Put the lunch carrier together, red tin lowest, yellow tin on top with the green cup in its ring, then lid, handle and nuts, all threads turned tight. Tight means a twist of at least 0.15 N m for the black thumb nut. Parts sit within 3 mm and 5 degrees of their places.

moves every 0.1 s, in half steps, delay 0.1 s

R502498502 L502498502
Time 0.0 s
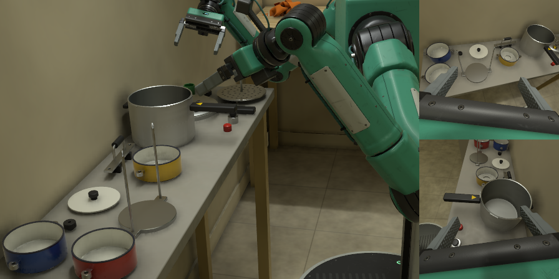C523 R481617697471555422405476518110e548657773 L496594537433556549561504579110e587638500

R502492502 L502492502
R504480502e498482500 L504478502e500480498
R504462502e500466500 L504462502e498464498
R504450502e498454500 L504450502e498452498
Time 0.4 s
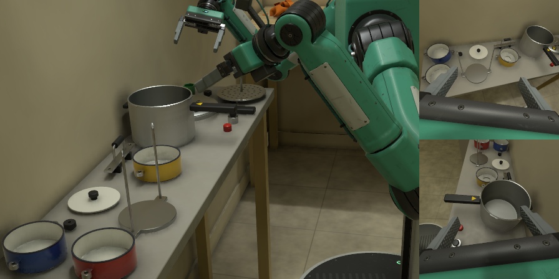C523 R481613697471555422405476518110e548654773 L496590537433556549561504579110e587634499

R502452502e496454500 L504450502e498452498
R502460502e500460498 L502456502e500456500
R502474502e506470498 L502472502e504470504
hold
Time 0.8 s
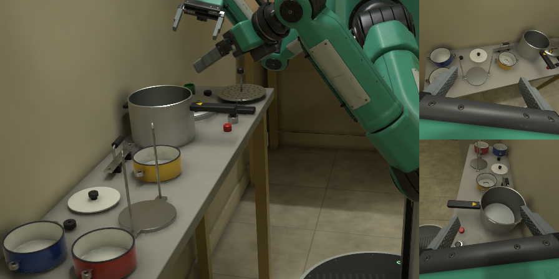C523 R481606697471555422405476518110e548647773 L496582537433556549561504579110e587627499

hold
hold
hold
hold
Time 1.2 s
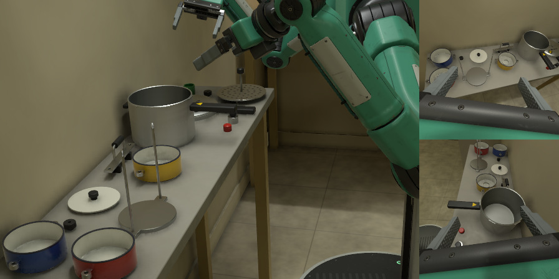C523 R481605697471555422405476518110e548645773 L496582537433556549561504579110e587626500

B500502500
B498508500
L502498500 B496518499
B495529499
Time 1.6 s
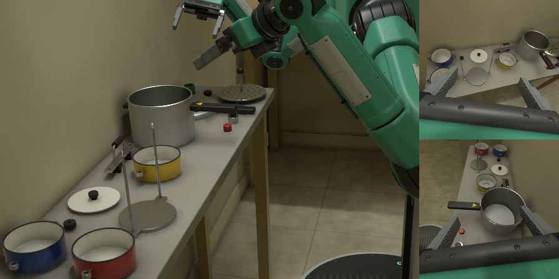C523 R481605695471555421405476519110e549645769 L496581535433557549561505579110e588626496

B493538499
B491547499
B490554498
B489560497
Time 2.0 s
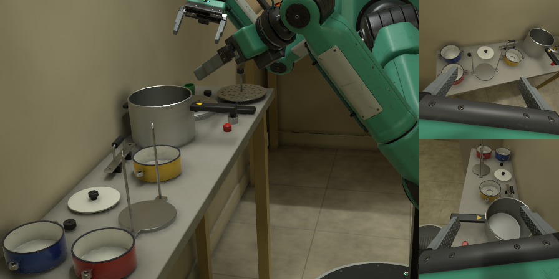C523 R482605679471555422405476519110e550645756 L497582518433556549562504579110e588626483

B488565497
B487568498
B487570498
B487569498
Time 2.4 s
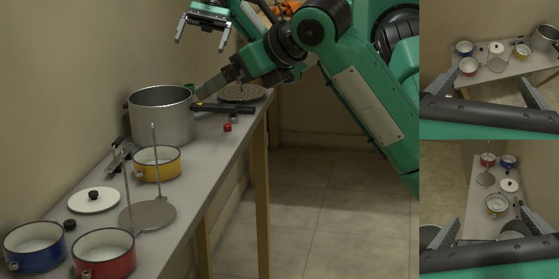C523 R485605648470555422405476519110e554645722 L498582487434556550562504578110e589626449

B487567498
B488564498
B489558498
R502498504 B490552498
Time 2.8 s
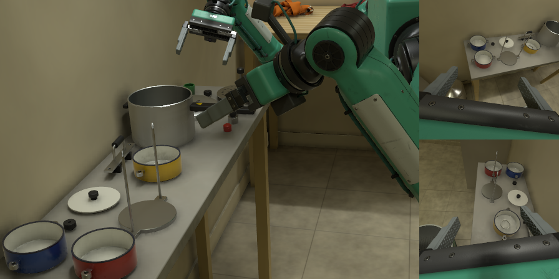C523 R487605621470555422405476520110e556645696 L499582460434556550563504578110e590626422

B491544499
B493536499
B495526499
B497515499
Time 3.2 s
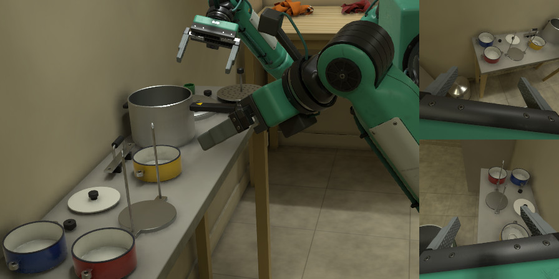C523 R488605606469555422405476520110e557645683 L500582446434556550563504578110e590626409

hold
hold
hold
hold
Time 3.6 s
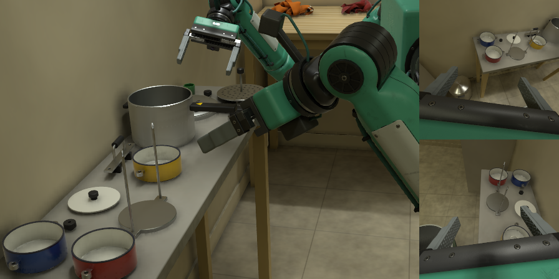C523 R488605606469555422405476521110e558645679 L500582445434556550563504577110e590626405

hold
hold
R500496498
R497492486e490488502
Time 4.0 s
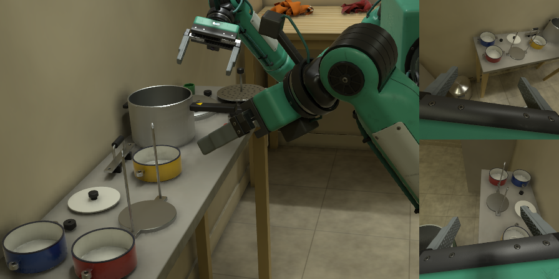C523 R488605604469555422405476520110e557645679 L500582444434556550563504578110e590626405

R491488468498500500500e482476505
R488482449498498500500e472464507
R487480437498498498500e464454507
R485480429496500498500e462444508
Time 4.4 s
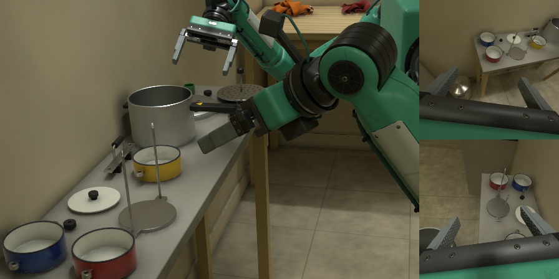C523 R485602594471555422405477520110e552638680 L500582444434556550563504578110e590626405

R483482425496502498500e462436510
R483486425498502496500e460428510 L504496504
R483492425498504496500e460420508
R481502433498506496500e468420511
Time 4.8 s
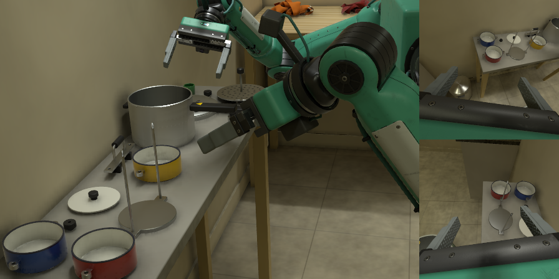C523 R481599578471554421404480521110e543623682 L500582444434556550563504578110e590626405

R480508443500508496500e472416511
R480512455500510494500e476416509
R479514467500510494500e482420509
R479516479500510496500e488428507
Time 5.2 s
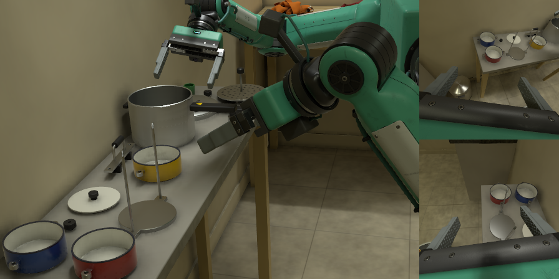C523 R477602567469556423405484527110e538606684 L500582444434556550563504578110e590626405

R478514489500510498500e492440506
R482512497500510498500e496450506
R486510501500508498500e496462502
R492506504e498472502
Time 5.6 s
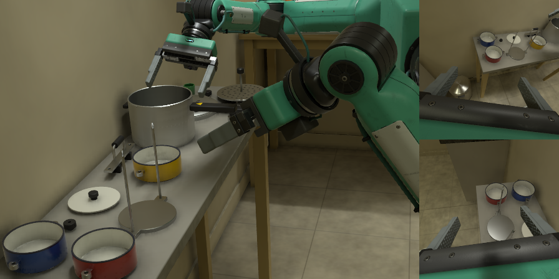C523 R472605565465557426407486533110e537595685 L500582444434556550563504578110e590626405

R498502504500502500500
R500498502
hold
hold
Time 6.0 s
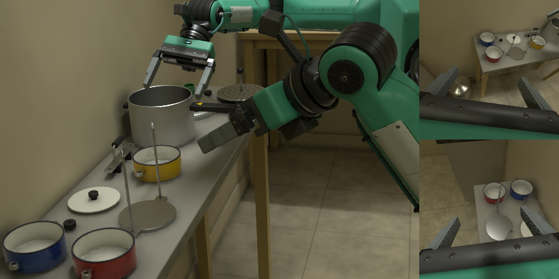C523 R471606565464557426407486534110e537593685 L500582444434556550563504578110e590626405

R504498502
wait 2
R506498504
R506496504
hold
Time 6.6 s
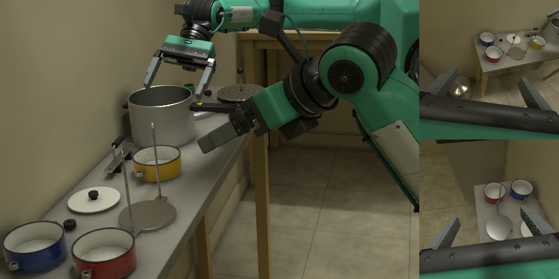C523 R472605566464557426407486534110e537593686 L500582444434556550563504578110e590626405

R504498502
hold
R502498502500500500490
R502506492498502500500
R505518476498502498477
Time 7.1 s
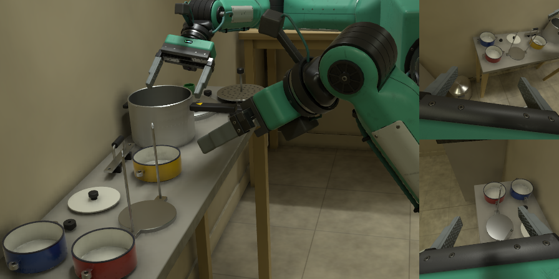C523 R472606565464557426407486535100e537593685 L500582444434556550563504578110e590626405

R508536454500504498500
R507548436500506496480
R507560424498508496500
R503564420498508496484
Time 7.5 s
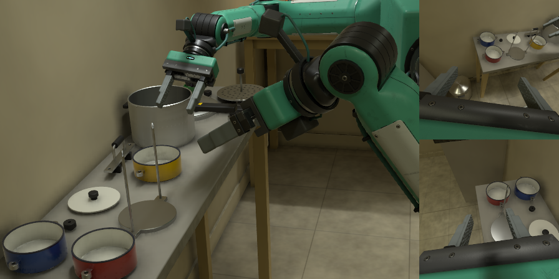C523 R473616553463557427408489538060e531597677 L500582444434556550563504578110e590626405

R497564422498508496500
R491564422498508494490
R485564423498510494500e469538423
R477562425498510496497e473538421
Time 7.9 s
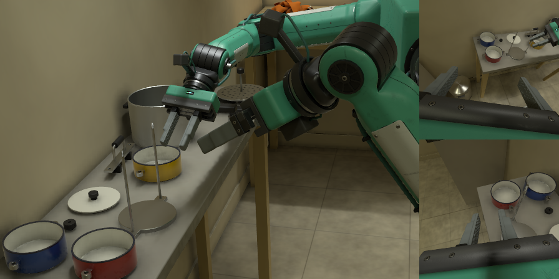C523 R471628538461558429410493543034e526604666 L500582444434556550563504578110e590626405

R467560429498508496500e475536417
R457560432498508496500e479534417
R449556436498508496500
R442556440498508496500
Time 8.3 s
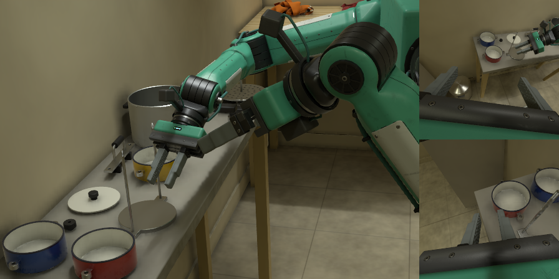C523 R461643520459559431413497549031e520612645 L500582444434556550563504578110e590626405

R442554442498508496500
R444550446500508496500
R454540454500506498500
R465528469
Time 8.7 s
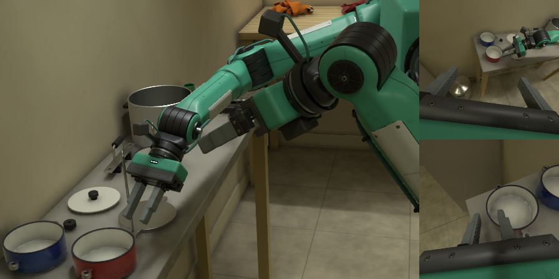C523 R451653509458560432415500553031e518616632 L500582444434556550563504578110e590626405

R481514483
R492504496
R500498502
hold
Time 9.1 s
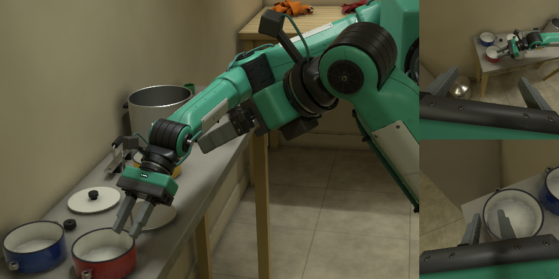C523 R447656506457560432415500553031e518617624 L500582444434556550563504578110e590626405

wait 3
R502496502
hold
hold
R502498498
R501504484
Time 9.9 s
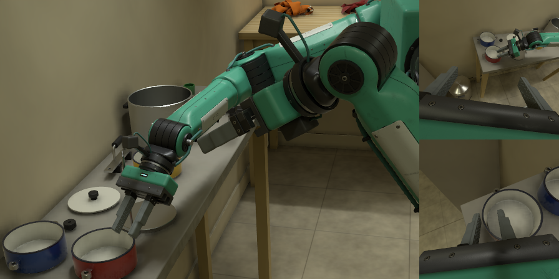C523 R447656506457560432416500554031e518617624 L500582444434556550563504578110e590626405

R501512468
R501526464
R499536470
R499538482
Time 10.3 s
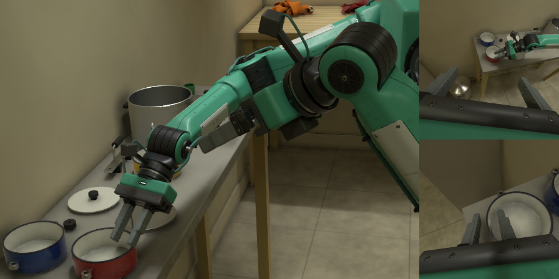C523 R446660500457560432416500554031e519620615 L500582444434556550563504578110e590626405

R498530492
R500518500
hold
hold
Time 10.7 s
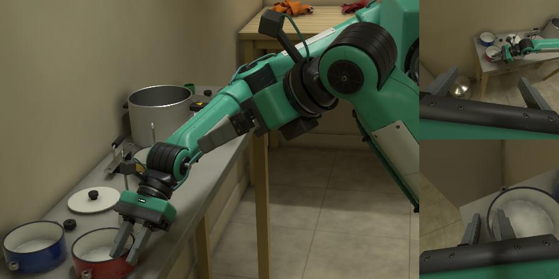C523 R446666498457560432416500554031e520622613 L500582444434556550563504578110e590626405

R504496502500500500470
hold
hold
hold
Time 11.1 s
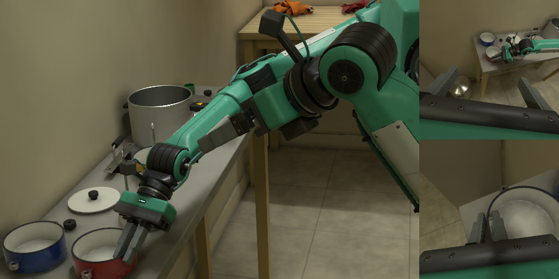C523 R446666498457560432416500554007e520622613 L500582444434556550563504578110e590626405

hold
hold
R504476500
R508452500
R524426499
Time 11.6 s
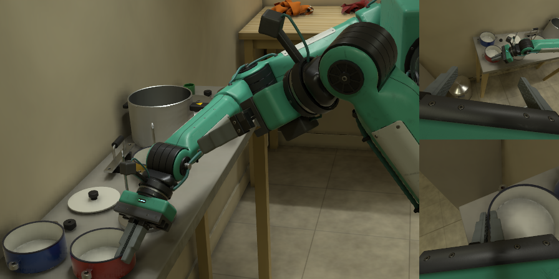C523 R446663497457560432416500554006e519620614 L500582444434556550563504578110e590626405

R544412498500502500500e485460525
R558406494e487462525
R566408493e489464522
R570408493498502500500e489466514
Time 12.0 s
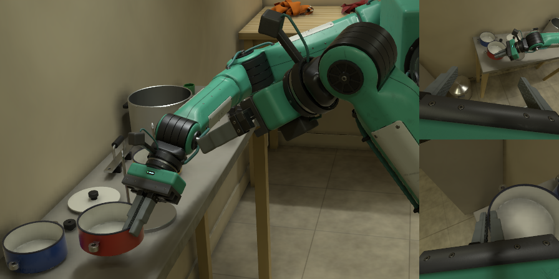C523 R455646497457560433416500555006e517612620 L500582444434556550563504577110e590626405

R570410495e491464516
R574414501
R580420509500500502500
R587430522500502502500
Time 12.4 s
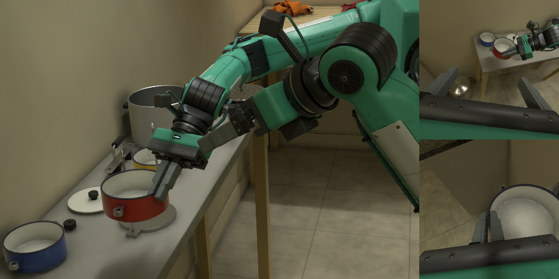C523 R468630496456560433417501556006e515607623 L500582444434556550563504578110e590626405

R589442534500502500500
R592456544500502500500
R592466554
R592480562e506494552
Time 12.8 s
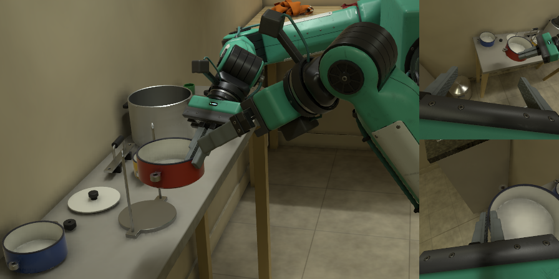C523 R485618502454560434418501557006e515603630 L500582444434556550563504577110e590626405

R589490568500502500500
R587496574
R583498575
R573500583502502498500
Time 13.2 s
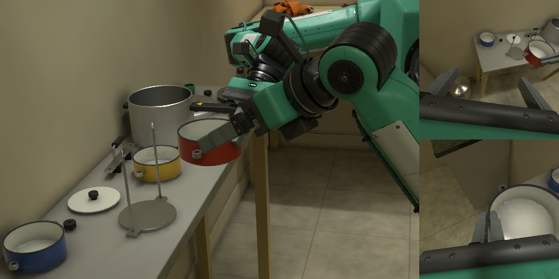C523 R504615516453559434419501559006e517604642 L500582444434556550563504577110e590626405

R552500586e523500573
R497500572502502500500e525498573
R440500552500502500500e524494561
R409502532e516490539
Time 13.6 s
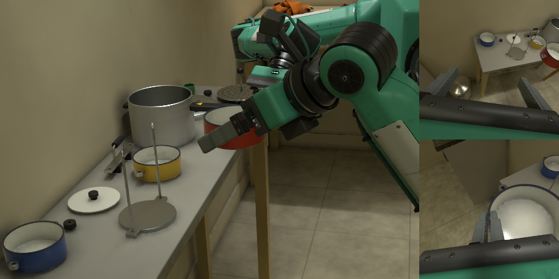C523 R513615532452560435420500560006e522604656 L500582444434556550563504577110e590626405

R407500520500502500500
R429498513
R454496510
R480496507
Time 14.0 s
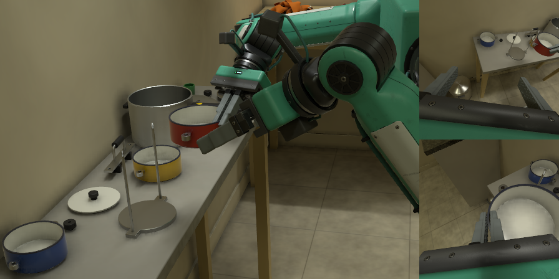C523 R493616537452560436420501560006e524603663 L500582444434556550563504578110e590626405

R496496504
hold
hold
R502498502500500502500
R500498502
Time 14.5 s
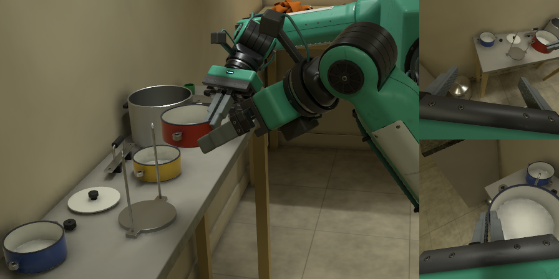C523 R491616537452560436420501561006e524603663 L500582444434556550563504578110e590626405

R484498505
R462498510502502500500
R441496514e498486500
R429496515502502500500e496486496
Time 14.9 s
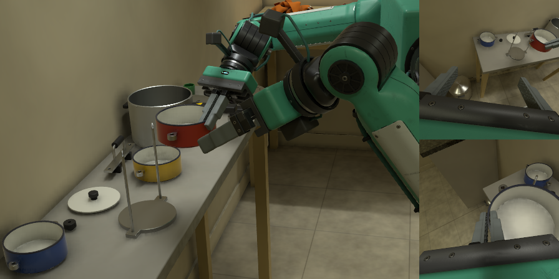C523 R486616538452560437421501561006e524602663 L500582444434556550563504578110e590626405

R423498515e496486498
R423500515500504500500
R427502515500504500500
R435510515
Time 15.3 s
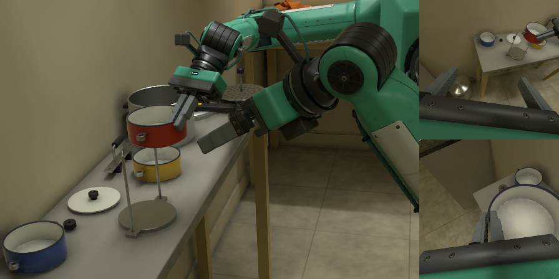C523 R471616540451561438422501562006e524600663 L500582444434556550563504578110e590626405

R462522510502502500500
R490530506
R504528502
R504522502
